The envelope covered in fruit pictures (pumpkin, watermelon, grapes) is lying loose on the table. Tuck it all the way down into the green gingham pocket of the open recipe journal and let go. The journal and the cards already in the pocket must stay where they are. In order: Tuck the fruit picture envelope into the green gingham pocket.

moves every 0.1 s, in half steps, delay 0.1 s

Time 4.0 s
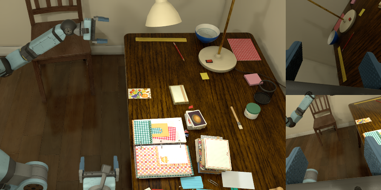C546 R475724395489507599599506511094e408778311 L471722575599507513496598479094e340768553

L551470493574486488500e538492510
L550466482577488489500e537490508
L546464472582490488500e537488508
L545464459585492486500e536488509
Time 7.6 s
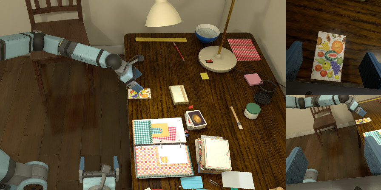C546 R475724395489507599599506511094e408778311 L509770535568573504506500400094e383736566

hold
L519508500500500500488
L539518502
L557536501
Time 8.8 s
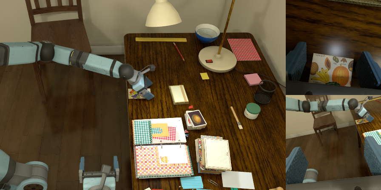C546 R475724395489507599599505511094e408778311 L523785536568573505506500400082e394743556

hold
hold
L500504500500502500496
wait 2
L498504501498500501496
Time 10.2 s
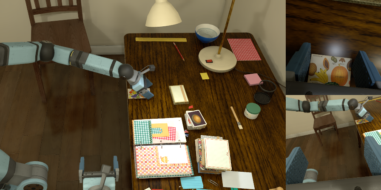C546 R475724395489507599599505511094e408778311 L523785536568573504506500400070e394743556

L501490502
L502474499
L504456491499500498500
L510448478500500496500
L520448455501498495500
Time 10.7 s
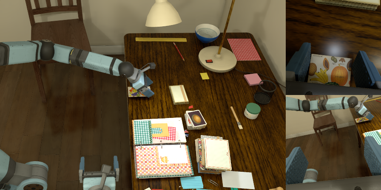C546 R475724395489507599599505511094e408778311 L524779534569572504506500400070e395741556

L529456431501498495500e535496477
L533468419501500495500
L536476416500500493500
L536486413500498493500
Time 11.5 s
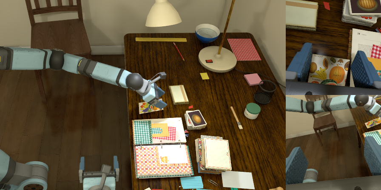C546 R475724395489507599599505511094e408778311 L538768500575566505507500400066e414744537

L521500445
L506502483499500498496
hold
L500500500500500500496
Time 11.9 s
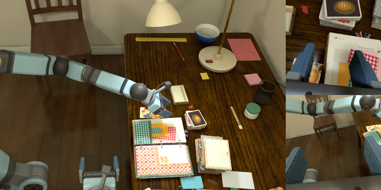C546 R475724395489507599599505511094e408778311 L542768491576565506507500400059e417745532

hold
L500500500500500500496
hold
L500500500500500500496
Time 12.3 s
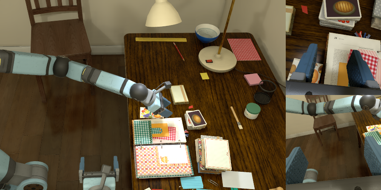C546 R475724395489507599599506511094e408778311 L542768491576565506507500400051e417745532

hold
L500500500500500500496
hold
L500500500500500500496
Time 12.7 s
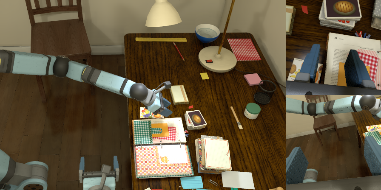C546 R475724395489507599599506511094e408778311 L542768491576565506507500400043e417745532

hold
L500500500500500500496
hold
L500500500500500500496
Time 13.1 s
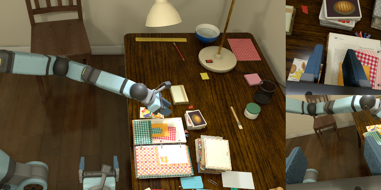C546 R475724395489507599599506511094e408778311 L542768491576565506507500400035e417745532

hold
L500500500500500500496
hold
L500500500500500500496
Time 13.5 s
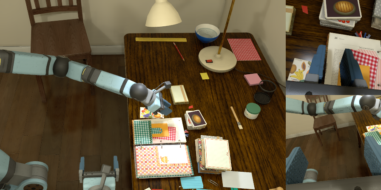C546 R475724395489507599599506511094e408778311 L542768491576565506507500400027e417745532

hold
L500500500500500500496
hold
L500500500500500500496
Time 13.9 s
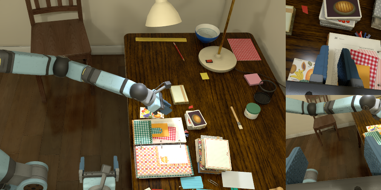C546 R475724395489507599599506511094e408778311 L542768491576565506507500400019e417745532

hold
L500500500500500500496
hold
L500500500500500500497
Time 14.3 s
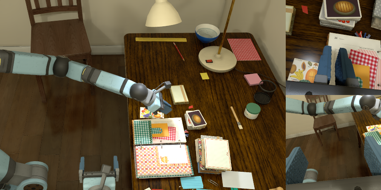C546 R475724395489507599599506511094e408778311 L542768491576565506507500400011e417745532

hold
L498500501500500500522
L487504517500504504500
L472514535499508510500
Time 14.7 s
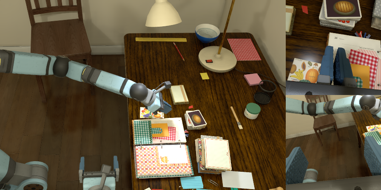C546 R475724395489507599599506511094e408778311 L542768491576565505507500400012e416744533

L463536550498510513500
L459558552499510514500
L473560537500508512500
L489552516
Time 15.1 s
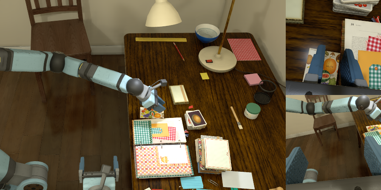C546 R475724395489507599599506511094e408778311 L534777501569572500500500400028e409746541

L496538505
R500500500 L498522501
L500512500
L500508500
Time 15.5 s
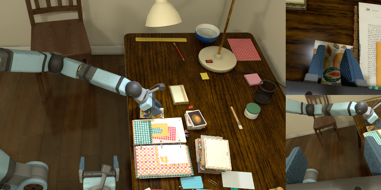C546 R475724395489507599599506511094e408778311 L533784502568573499499500400028e408747540

L498506504
L499504510
L499504517
L498504524
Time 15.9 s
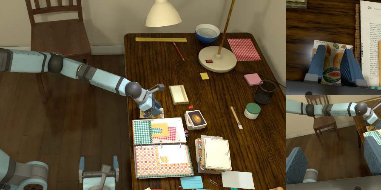C546 R475724395489507599599505511094e408778311 L533785503569573499499500400028e407747541

L498504527
L499504526
L499504522
L500502516
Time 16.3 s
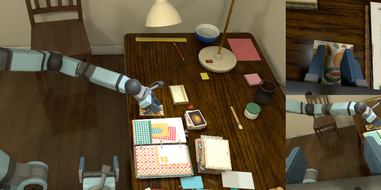C546 R475724395489507599599505511094e408778311 L532785509569573499499500400028e406747543

L501500509
L500496504
L500490500
L500484500
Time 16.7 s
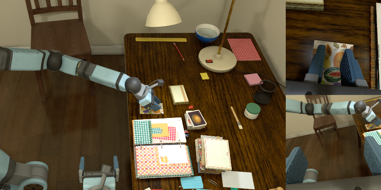C546 R475724395489507599599506511094e408778311 L532784510568573499499500400028e406746544

L500488500
hold
hold
L508500498500496500540
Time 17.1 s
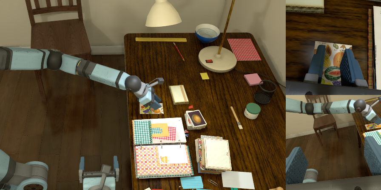C546 R475724395489507599599505511094e408778311 L532782510568573499499500400028e406746544

L517498497500492500540
L522500498500494500540
L524502502500498500540
L519504500500500500520
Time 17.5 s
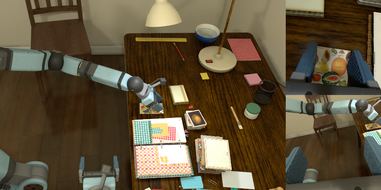C546 R475724395489507599599506511094e408778311 L535782510568573502503500400062e408746541

L510506501
L504510500
L502512499
L500512500
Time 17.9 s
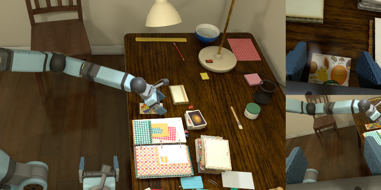C546 R475724395489507599599505511094e408778311 L538784510568573502503500400082e411745539

L500508500
L500504500
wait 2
L500504500500500500496
hold
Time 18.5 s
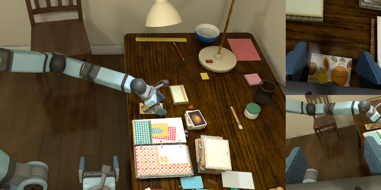C546 R475724395489507599599505511094e408778311 L538785510569573502503500400082e411746538

hold
L500504500498500501496
hold
L500504500500500500496
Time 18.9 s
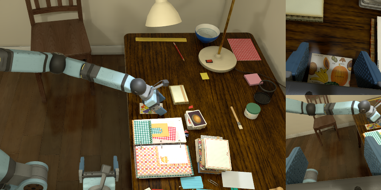C546 R475724395489507599599505511094e408778311 L538785510568573502503500400075e411746538

hold
L501504497498500501496
hold
L501504497500500500496
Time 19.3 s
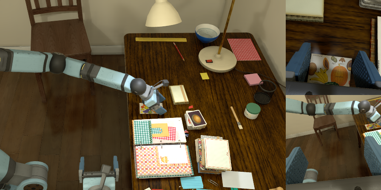C546 R475724395489507599599505511094e408778311 L538785510568573502503500400070e411746538

hold
L500504500
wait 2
L500490500
L500474500
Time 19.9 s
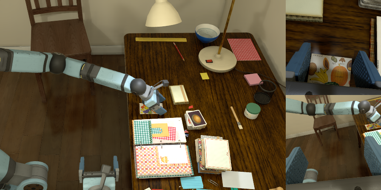C546 R475724395489507599599506511094e408778311 L538785510568573502503500400070e411746539

L503452493499498498500
L507440480500498496500
L514440454500498493500
L522448428501498490500
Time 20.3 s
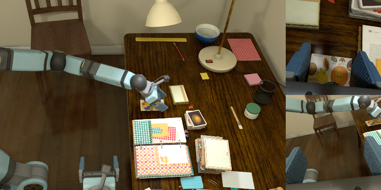C546 R475724395489507599599505511094e408778311 L540773505571571503504500400070e413743538

L525464410501498490500
L527482405501498490500
L525494413501498490500
L520502428500498493500
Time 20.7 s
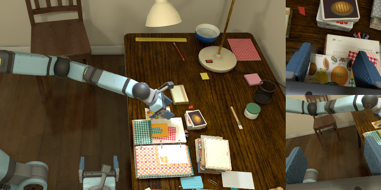C546 R475724395489507599599506511094e408778311 L545768485576565504506500400070e420744527

L514504442500498496500
L511504456500498496500
L506502478
hold
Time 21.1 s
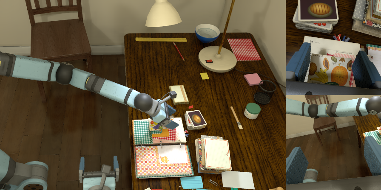C546 R475724395489507599599506511094e408778311 L548768476578563505507500400070e423745520

hold
L500500500
L503502501
L516506500
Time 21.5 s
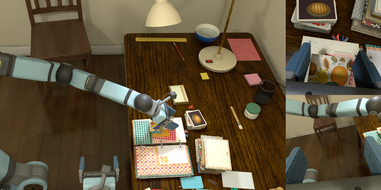C546 R475724395489507599599506511094e408778311 L548769476578563505507500400070e423745520

L529512501
L533520501
L527524502
L516526500e510490489
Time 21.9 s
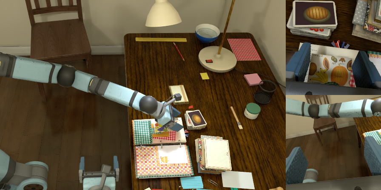C546 R475724395489507599599506511094e408778311 L554773476577563505507500400070e427744514

L507524500e506490499
L499520503e502494503
L496514500e498496508
L491510501e496500509
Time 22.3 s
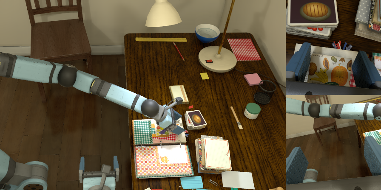C546 R475724395489507599599505511094e408778311 L555777476578563505507500400070e427742515

L490508499
L490506499
L489506497
L487506498
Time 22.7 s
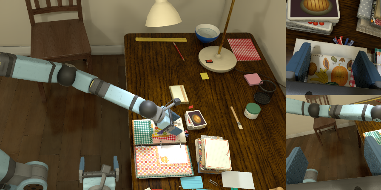C546 R475724395489507599599506511094e408778311 L553779476578563505507500400070e426743516

L488506500
L488504500
L490504499
L490502499
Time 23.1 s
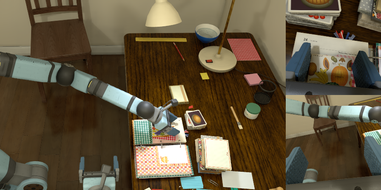C546 R475724395489507599599506511094e408778311 L550780476578563505507500400070e424745518

L490502499
L491502501
L493502500
hold
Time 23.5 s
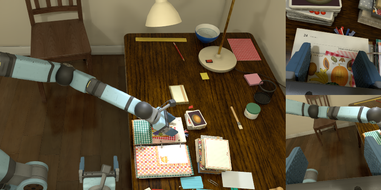C546 R475724395489507599599506511094e408778311 L548780476578563505507500400070e423746519

hold
hold
L493500500
L486500499
L480500498
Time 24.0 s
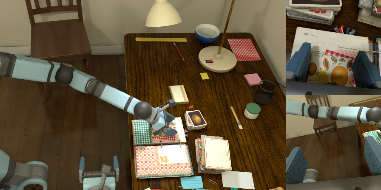C546 R475724395489507599599506511094e408778311 L547780476578563505507500400070e422746520

L480500498
L478500499
L477502497
L477502497
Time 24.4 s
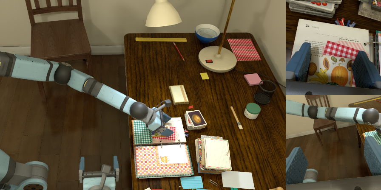C546 R475724395489507599599506511094e408778311 L542780475578563505507500400070e419748524

L477500497
L478500499
L478500499
L480502498
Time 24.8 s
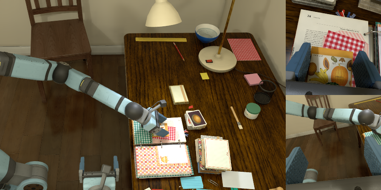C546 R475724395489507599599506511094e408778311 L537780475578563505507500400070e416750527

L481502500
L483500499
L487500498
L490502499
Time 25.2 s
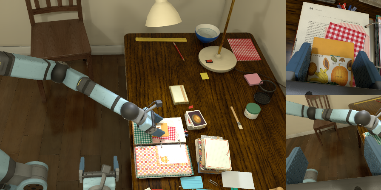C546 R475724395489507599599506511094e408778311 L533780474578563505507500400070e414751529

L493502500
L496502500
hold
hold
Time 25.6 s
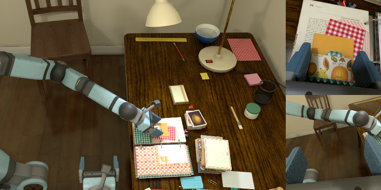C546 R475724395489507599599505511094e408778311 L532780474578563505507500400070e413751529

L500502500500500500514
L500502500500500500512
hold
hold
hold
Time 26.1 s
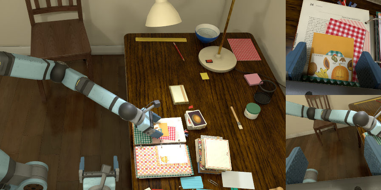C546 R475724395489507599599506511094e408778311 L532781474578563505507500400082e413751529

hold
L498482501500502500500
L494462501
L479440503502506499500
L464424505502512499500
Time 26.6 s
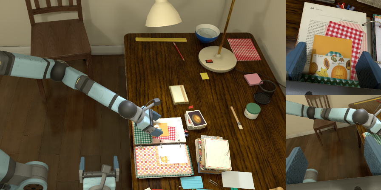C546 R475724395489507599599506511094e408778311 L531775475578563504505500400082e413749533

L449422512499516498500e475466564
L440432513498520497500
L441450510501520497500
L450464509499516498500
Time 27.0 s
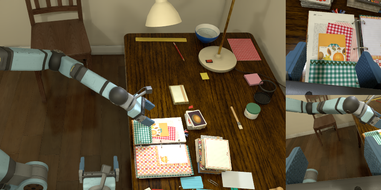C546 R475724395489507599599505511094e408778311 L519759477579561494493500400082e406743546

L460474508499514498500
L469482507500510500500
L483492503500506500500
hold
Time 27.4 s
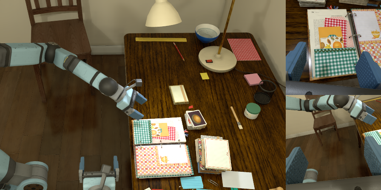C546 R475724395489507599599505511094e408778311 L511754478579560488484500401082e402741551

hold
L500500500
hold
hold
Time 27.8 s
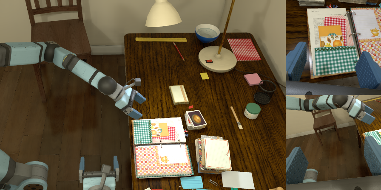C546 R475724395489507599599506511094e408778311 L511754478579560487483500401082e401740552

hold
hold
hold
hold
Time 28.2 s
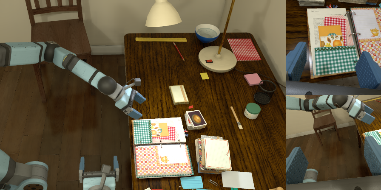C546 R475724395489507599599506511094e408778311 L511754478579560487483500401082e401740552

hold
hold
hold
hold
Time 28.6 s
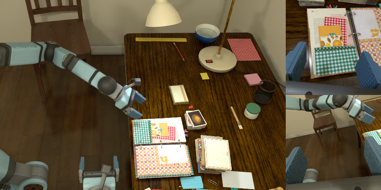C546 R475724395489507599599506511094e408778311 L511754478579560487483500401082e401740552

done
